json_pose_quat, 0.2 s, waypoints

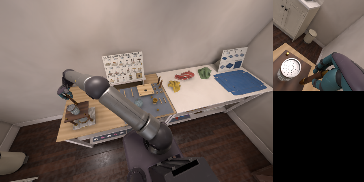R 563 516 301, 2 1 -100, 7 100 1, 12, tips 15 32 125, 24 58 126, 7 60 126, -10 40 63, -22 39 57. Base. Camera 13 133 919, 57 -19 -80, -32 -95 0
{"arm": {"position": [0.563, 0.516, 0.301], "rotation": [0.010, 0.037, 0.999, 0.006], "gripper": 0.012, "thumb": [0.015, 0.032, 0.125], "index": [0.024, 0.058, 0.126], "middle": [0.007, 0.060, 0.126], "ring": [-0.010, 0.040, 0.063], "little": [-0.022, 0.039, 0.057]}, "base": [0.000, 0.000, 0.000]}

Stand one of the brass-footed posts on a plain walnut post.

{"arm": {"position": [0.564, 0.516, 0.287], "rotation": [0.009, 0.037, 0.999, 0.004], "gripper": 0.000, "thumb": [0.016, 0.036, 0.124], "index": [0.024, 0.056, 0.125], "middle": [0.007, 0.059, 0.125], "little": [-0.021, 0.039, 0.057]}}
